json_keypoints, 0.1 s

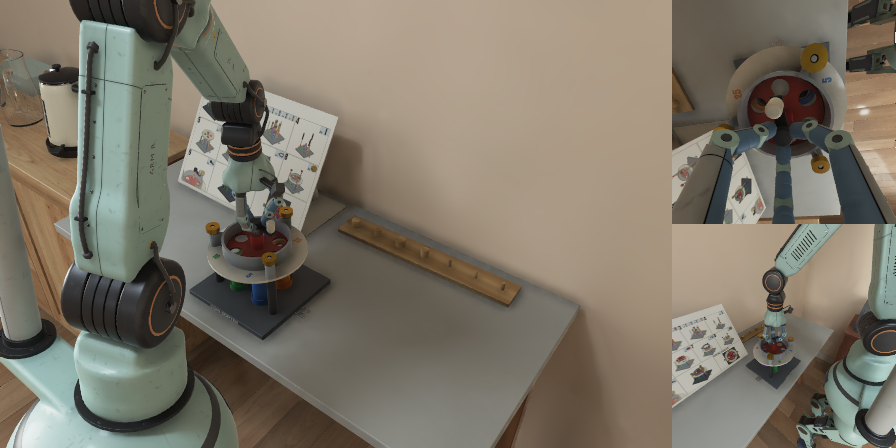R 327 117 178, 4 -1 -100, -77 64 -4, 18, tips 0 -18 147, 14 8 146, -15 8 147. Base. Camera -310 -558 847, 64 48 -59, 61 -79 1
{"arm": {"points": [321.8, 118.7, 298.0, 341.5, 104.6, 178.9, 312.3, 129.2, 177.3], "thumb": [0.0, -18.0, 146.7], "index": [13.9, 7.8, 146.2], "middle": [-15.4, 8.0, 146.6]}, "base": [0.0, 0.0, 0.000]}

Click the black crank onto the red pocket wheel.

{"arm": {"points": [320.7, 119.1, 288.4, 336.0, 109.6, 169.2, 318.5, 124.1, 168.0], "thumb": [0.0, -5.4, 141.2], "index": [0.3, 0.3, 139.0], "middle": [0.5, -2.0, 137.6]}}
